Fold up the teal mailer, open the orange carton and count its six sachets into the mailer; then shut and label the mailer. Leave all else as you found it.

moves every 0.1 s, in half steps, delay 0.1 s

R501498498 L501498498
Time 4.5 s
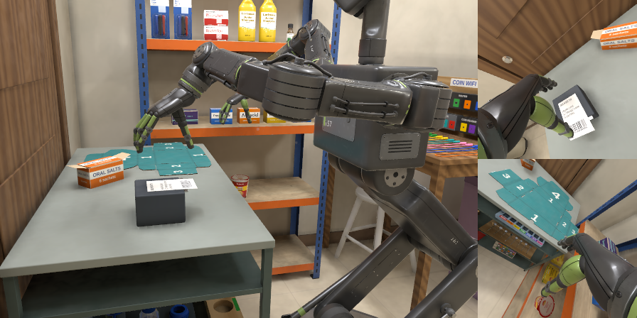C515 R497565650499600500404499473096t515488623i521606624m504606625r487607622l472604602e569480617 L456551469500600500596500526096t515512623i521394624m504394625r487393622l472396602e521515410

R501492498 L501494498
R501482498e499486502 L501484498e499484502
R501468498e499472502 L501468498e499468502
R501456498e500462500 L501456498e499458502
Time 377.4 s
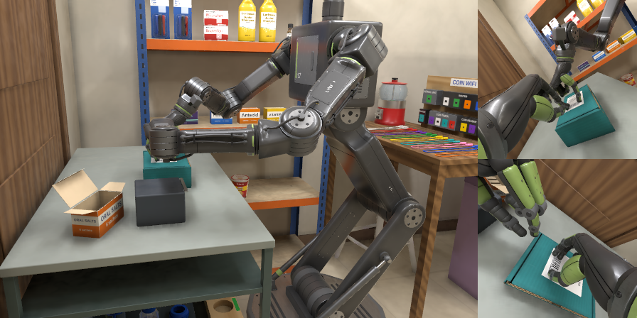C515 R443574529501600493403499477031t515523624i524570625m506569625r490540566l479539560e490544610 L449561506483570570520572433002t515466625i516441625m507457574r490459566l478461559e533540457

Rm500501501
hold
Rm500502501
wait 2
R503492507500500500500t500489500i500510500m500514501 L502478478485486490500t500505500i500495500
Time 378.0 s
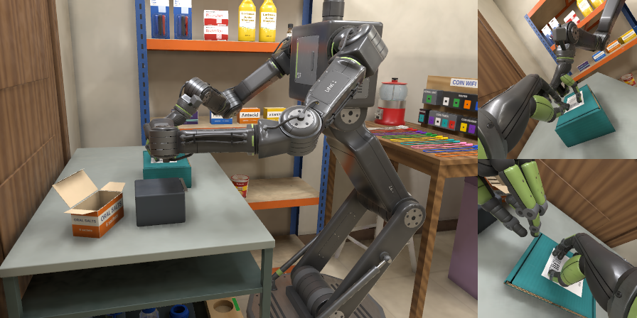C515 R443574529501600493403499477031t515523624i524570625m506569624r490540566l479539560e490544610 L449561506483570570520572433002t515466625i516441625m507457574r490459566l478461559e532540457

R502472511t500487500m500517501 L505460456471474482500
R499456523500500504500t500490500 L507450448468468480500
R499454539497500508500t500497500m500502500 L507452452468468480500i499498500
R496458562496500510500m500496500e496488559 L502462452467468481500
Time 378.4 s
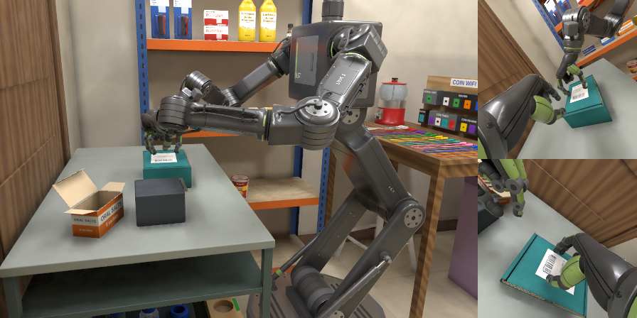C515 R443566533498600492403496477055t515512624i524580626m506585625r490540566l479539560e489542614 L450552495482586548545550426009t515470625i516436625m507456575r490459566l478461559e540530444

R494464579498500511500t500501500 L494474451468466487500
R493468588500500512500 L482488446469462492500e512450470
R492474590501500510500 L477500443470460495500
R491480592501502510500 L474510441471458498500
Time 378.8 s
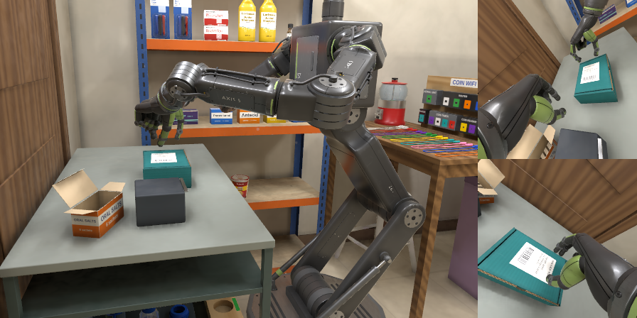C515 R441560549490599491403488477052t515513624i524580626m506581626r490540566l479539560e490540627 L447550483480595524566531431010t515470625i515436625m507456575r490459566l478461559e543521438

R491482592502502511500 L470514443470458502500
R489484595502500511500 L468516442470460502500
R487482594502500511500e533470585 L468516442470460502500
R490484593502500511500 L467516443470458502500
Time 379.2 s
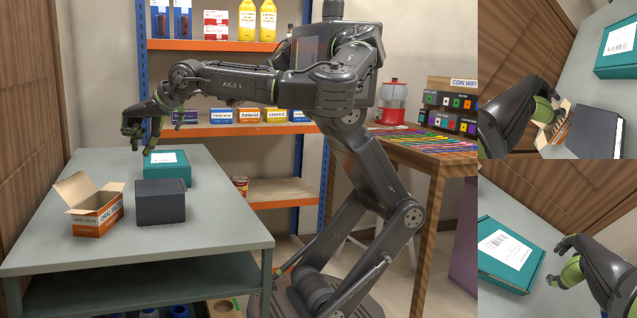C515 R438557569482598493405481477052t515513624i524580626m506581626r490540566l479539560e495537646 L440554469477597496585518450010t515470625i515436625m507456575r490459566l478461559e543516436

R492486587502502508500 L466518442470458502500
R494490553501502506500 L467522443472460503500
R499494516 L470526447473464504500
L478544457477470502500
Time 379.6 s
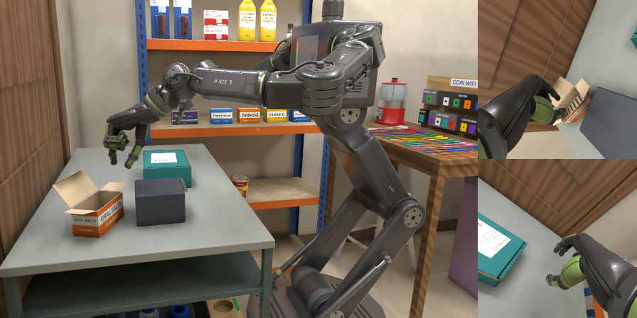C515 R436554584476597494406475478052t515513624i524580626m506581626r490540566l479539560e503531661 L432559454481592466597512477010t515470625i515436625m507456575r490459566l478461559e537517440

L486556470484478499500
L495536485493490500500
L502512497497496501500
hold
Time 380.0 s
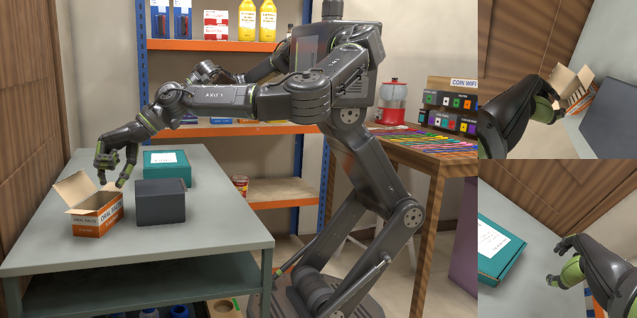C515 R436554584476597494406475478052t515513624i524580626m506581626r490540566l479539560e503531660 L430567449485589458599510487010t515470625i515436625m507456575r490459566l478461559e534520443

hold
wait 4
L503496499
R501498498
hold
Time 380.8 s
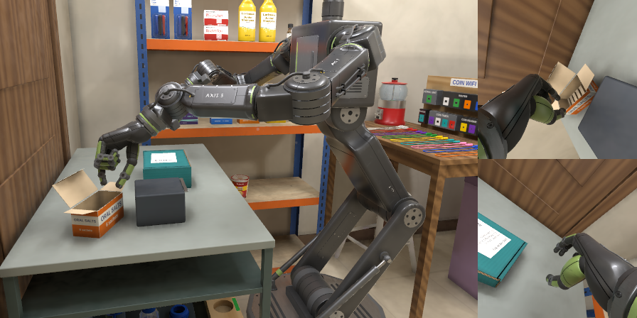C515 R436554584476597494406475478052t515513624i524580626m506581626r490540566l479539560e503531660 L430567449485589458599510487010t515470625i515436625m507456575r490459566l478461559e534520444

L503498499
hold
L503504499
L502530501
L502556501
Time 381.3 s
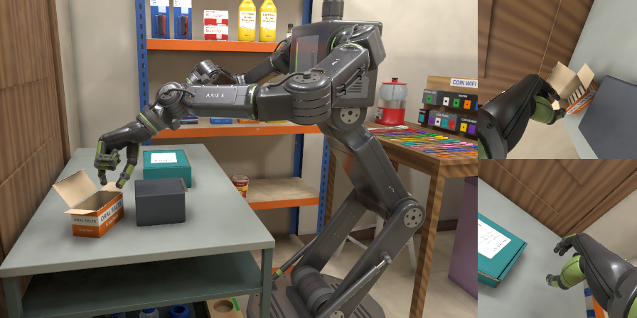C515 R436554584476597494406475478052t515513624i524580626m506581626r490540566l479539560e502531660 L430568449485589458599510487010t515470625i515436625m507456575r490459566l478461559e534522444

R502500501 L502560501
L502548501
L503526502
hold
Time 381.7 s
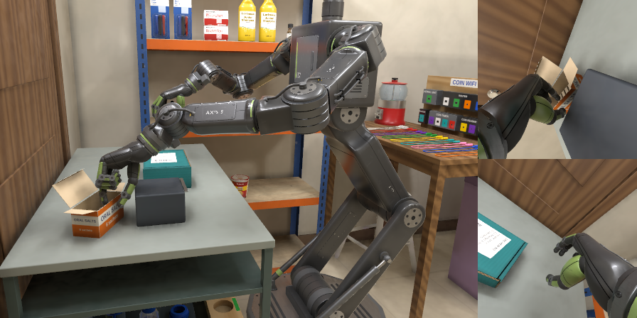C515 R436554584476597494406475478052t515513624i524580626m506581626r490540566l479539560e503531660 L430579449485589458599510487010t515470625i515436625m507456575r490459566l478461559e534526446

hold
hold
Lt500494499i501505500
Lt500494500
Lt500494500
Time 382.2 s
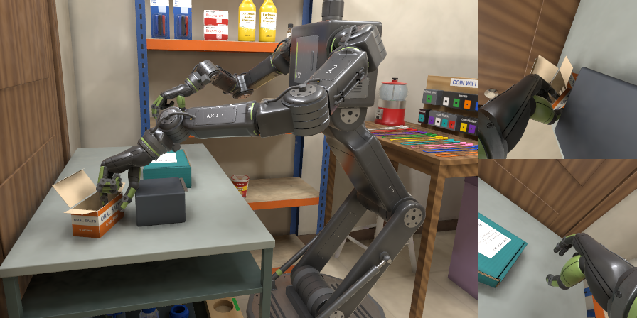C515 R436554584476597494406475478052t515513624i524580626m506581626r490540566l479539560e503531660 L430580449485589458599510487006t515468624i516438625m507457575r490459566l478461559e534526447

Lt500496500i500505500
Lt500495500
Lt499495500i500505500
Lt500495500i501505500
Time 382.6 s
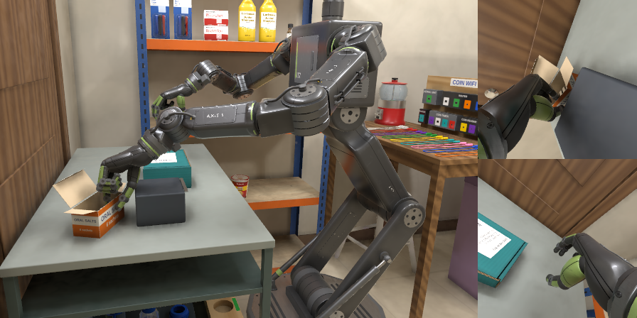C515 R436554584476597494406475478052t515513624i524580626m506581626r490540566l479539560e503531660 L430580449485589458599510487000t515462625i516443626m507457575r490459566l478461559e534526446

Lt500496500i501505500
Lt500496499i500503499
Lt501492497i501507497m500500498r500500498l501500499
Lt501487495i502512495m500500497r500500497l501500497
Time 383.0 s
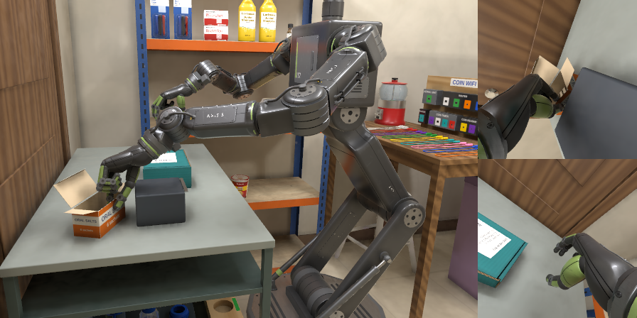C515 R436554584476597494406475478052t515513624i524580626m506581626r490540566l479539560e503531660 L430580449485589458599510487000t515459625i516446626m506457575r490459566l478461559e534526446

Li502513495m500500497
Lt501487495m500500497r500500497
Lm500500497r500500497l500500498
Lm500500497l500500498
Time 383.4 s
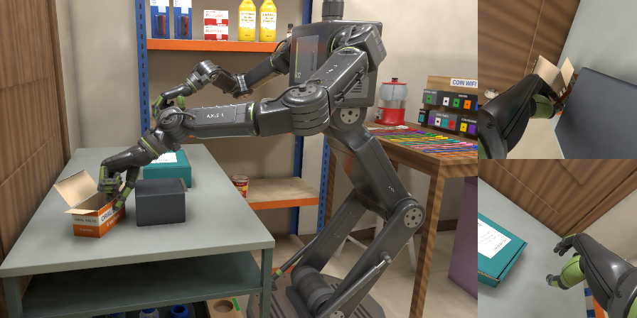C515 R436554584476597494406475478052t515513624i524580626m506581626r490540566l479539560e503531660 L430580449485589458599510487000t515458624i516446626m507456570r490459562l479460556e534526446

Lm500500497r500500497l500499498
hold
L502496501m500500497r500499497l500499498
L498480506
L495464516500502500500m500500497r500499497l500499498e489482498
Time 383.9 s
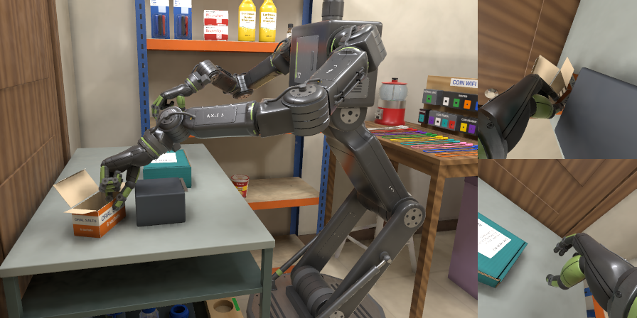C515 R436554584476597494406475478052t515513624i524580626m506581626r490540566l479539560e503531660 L430579449485589458599510487000t515458624i516446626m507456566r490459558l478459553e534526446

L487462535500506500500e483482504
L482472555500510500500e476492515
L474482574500514500500t502488496i502514495m500499498r499499499l500500499e467498529
L469488585500516500500e462500537
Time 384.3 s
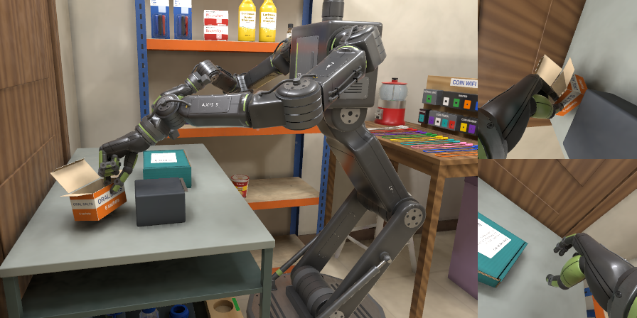C515 R436554584476597494406475478052t515513624i524580626m506581626r490540566l479539560e503531660 L426573458483589458598510481000t514457624i516446626m507456564r490458557l478458552e530524448

L467492593500516500500e458502544
L467494593500516500500e457502549
R503496499 L468492591499516502500e458500551
L471494593501518503500
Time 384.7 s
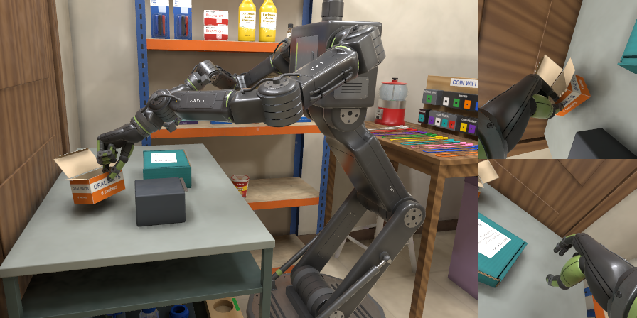C515 R436554584476597494406476478052t515513624i524580626m506581626r490540566l479539560e503531660 L417572481477589461594510468000t514458624i516446626m507455563r490458556l478458551e519524459

L477500592502518501500
L478500593500518500500
L478502593500518500500
L480504591500516500500
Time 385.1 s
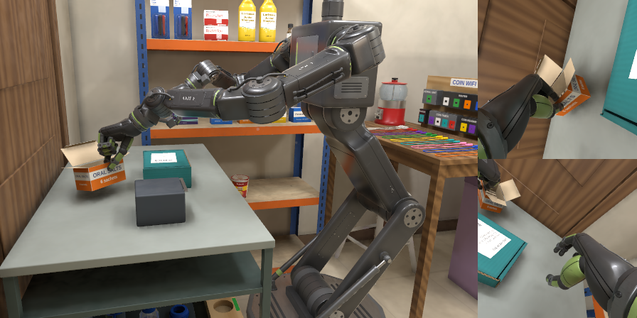C515 R436554584476597494406475478052t515513624i524580626m506581626r490540566l479539560e503531660 L412572500473589464590510457000t514458624i516446626m507455563r490458556l478459551e514524468

L482506588502516501500
L483506582502516501500
L489512562500512500500
L495520542499508502500
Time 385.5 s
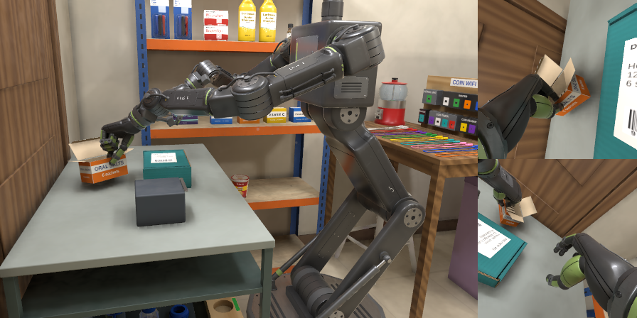C515 R436554584476597494406475478052t515513624i524580626m506581626r490540566l479539560e503531660 L406575520469589468583510446000t514458624i516446626m507455563r490458556l478459551e507524485

L499528521e496504528
L501530506502502501500t503487495r500499500
L503516499
hold
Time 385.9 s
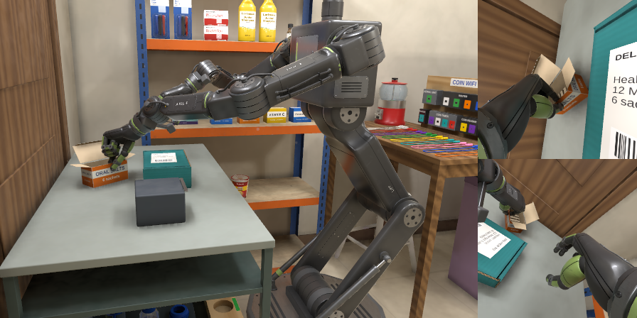C515 R436554584476597494406475478052t515513624i524580626m506581626r490540566l479539560e503531660 L406581523467589469582511444000t515458624i516447626m507455563r490457556l478459551e507526489

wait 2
Lt501494498i501507498
Lt500499500i500499500
Lt500502500i500498500
Lt500504500i499496500
Lt501511499i499490499m500500502r500501502l500501501
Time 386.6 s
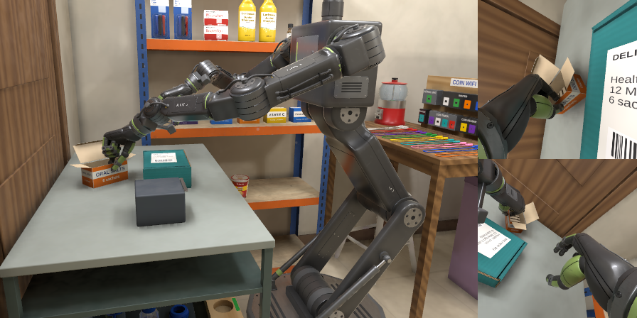C515 R436554584476597494406475478052t515513624i524580626m506581626r490540566l479539560e503531660 L406581523467589469582511444000t514460625i516444626m507455563r490457556l478459551e507526489

L501498498t501512500i499489499m500503504r500500504l501503503
Lt500508500i499493500m500501507r500501504l501502505
Lm500500504l501501503
Lt500501500i500501500m500500503r500503504l500500502
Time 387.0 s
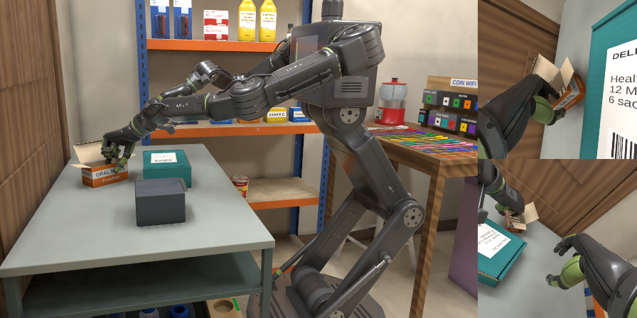C515 R436554584476597494406475478052t515513624i524580626m506581626r490540566l479539560e503531660 L406581523467589469582510444011t515471624i515434626m507457568r490458560l479461555e507526489

Lm499499504r500502504l500499503
Lr500501505
Lm500499503r500500502l501500503
Lm500500502r500500502
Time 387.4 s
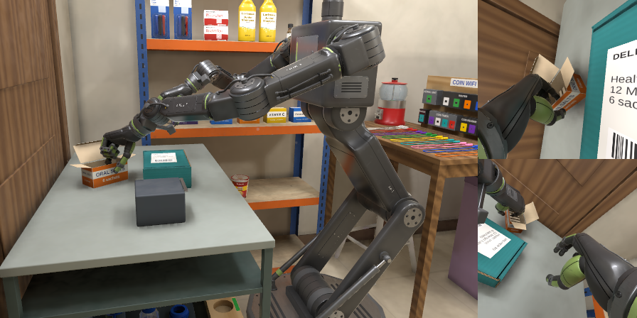C515 R436554584476597494406475478052t515513624i524580626m506581626r490540566l479539560e503531660 L406581523467589469582510444011t515471624i515435625m506456572r490460565l478460558e507526489

Lm500500502
hold
L504496498m500500501
hold
L504498498
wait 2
L503470499t500505500i500495500
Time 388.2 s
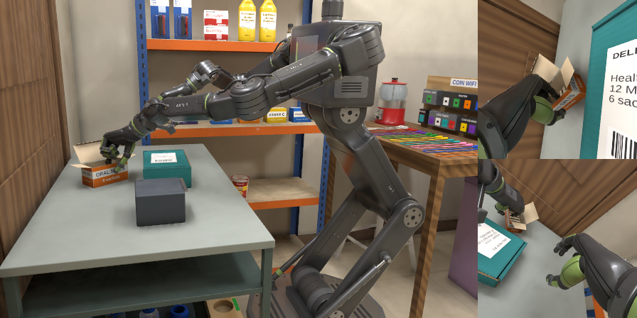C515 R436554584476597494406475478052t515513624i524580626m506581626r490540566l479539560e503531660 L406581523467589469582510444011t515471624i515435625m506456574r490460566l479461559e507526489

L504442498
L505426496500498500500
L509424494503496499500
L522426488506494499500
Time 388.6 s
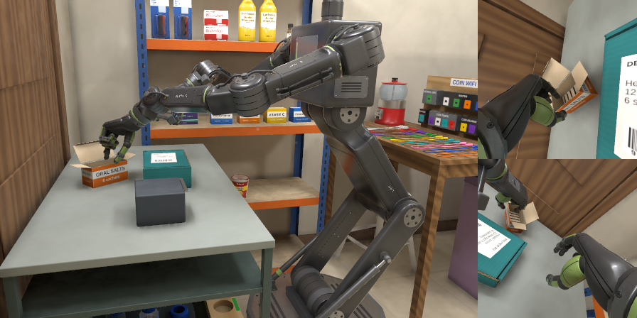C515 R436554584476597494406475478052t515513624i524580626m506581626r490540566l479539560e503531660 L406569523468589469583511445018t515476624i515431625m506456574r490460566l479461559e506521483

L537436479511488498500
L554448468515482498500e522494436
L569464459520476499500e533502426
L577472454523474498500e542512427
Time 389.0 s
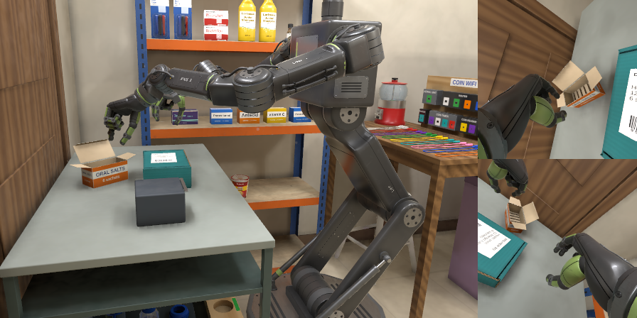C515 R436554584476597494406476478052t515513624i524580626m506581626r490540566l479539560e503531660 L416556518471592474588515455018t515476624i515430625m506456574r490460566l479461559e512520469

L580474454524474496500
L580476454525472495500
L578478453524472496500
L580478454524472496500
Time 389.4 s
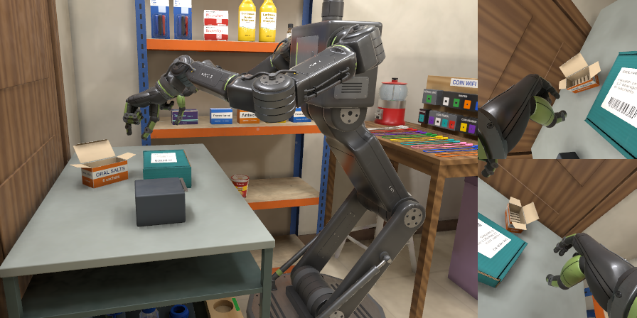C515 R436554584476597494406475478052t515513624i524580626m506581626r490540566l479539560e503531660 L433551508477596486595519477018t515476624i515430625m506456574r490460566l479461559e523523454

L580478454524472496500
L581476452525474495500
L576478456522476495500
L547488475512484496500
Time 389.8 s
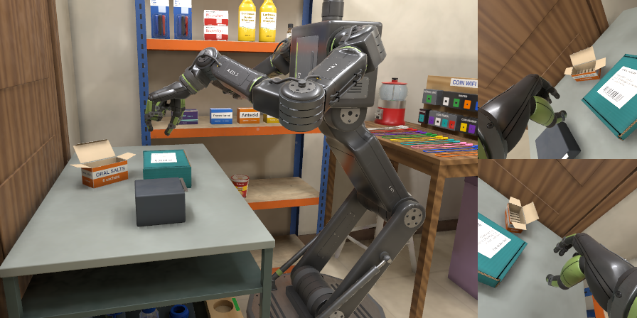C515 R436554584476597494406475478052t515513624i524580626m506581626r490540566l479539560e503531660 L451546498481598500598519500018t515476624i515430625m506456574r490460566l479461559e536524443

L517496492
L502500501e499494497
hold
L500498500500500500500
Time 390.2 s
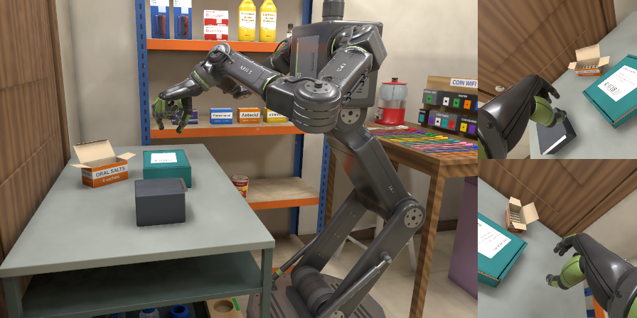C515 R436554584476597494406476478052t515513624i524580626m506581626r490540566l479539560e503531660 L454545497482598502598518506018t515476624i515430625m506456574r490460566l479461559e538524442

hold
L503498499
hold
hold
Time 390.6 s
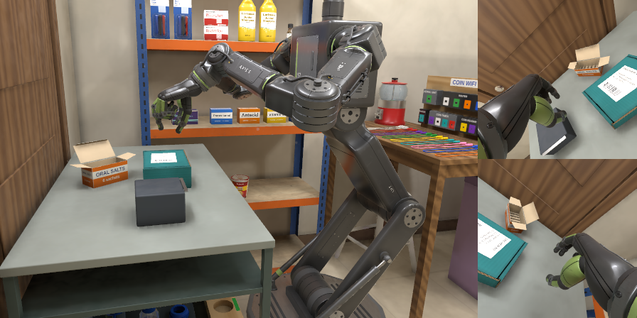C515 R436554584476597494406475478052t515513624i524580626m506581626r490540566l479539560e503531660 L454545497482598502598518506018t515476624i515430625m506456574r490460566l479461559e538524442

hold
hold
hold
hold
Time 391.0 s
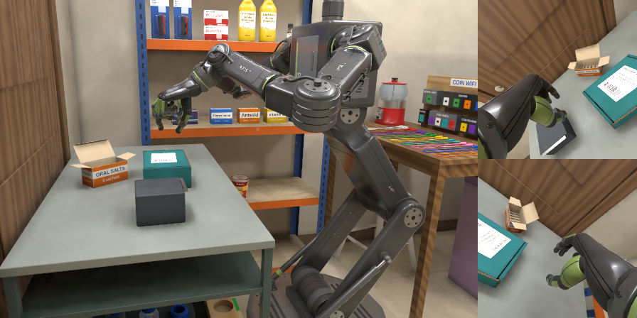C515 R436554584476597494406475478052t515513624i524580626m506581626r490540566l479539560e503531660 L454545497482598502598518506018t515476624i515430625m506456574r490460566l479461559e538524442

hold
hold
hold
hold
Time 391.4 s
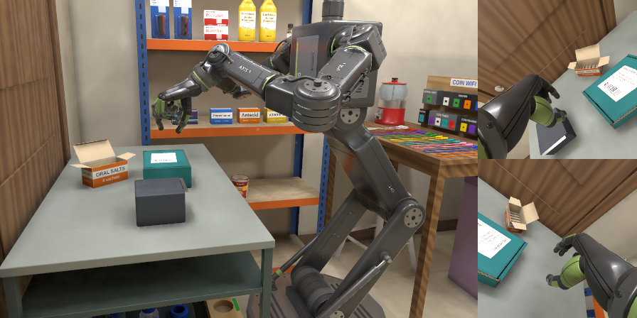C515 R436554584476597494406475478052t515513624i524580626m506581626r490540566l479539560e503531660 L454545497482598502598518506018t515476624i515430625m506456574r490460566l479461559e538524442

done
